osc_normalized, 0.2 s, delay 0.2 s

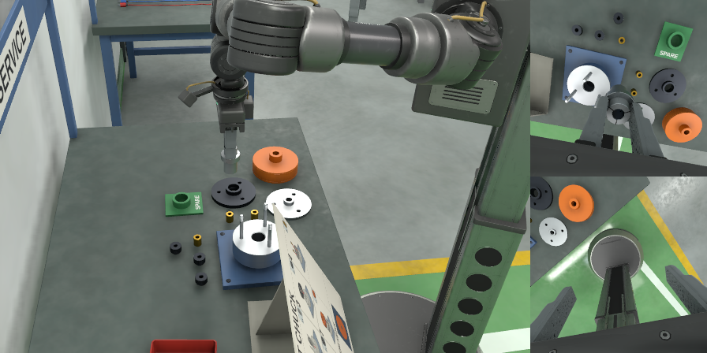R 300 -101 410, 0 0 -100, 0 -100 0, 110. L 470 312 257, 0 0 -100, 42 -91 0, 26. Base. Camera 130 1256 957, 21 -76 -61, -96 -29 3

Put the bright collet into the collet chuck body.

[0.000, 0.000, 0.000, 0.000, 0.000, 0.000, -1.00, -0.139, 0.074, -0.204, 0.000, 0.000, 0.000, 0.99, 0.000, 0.000, 0.000]
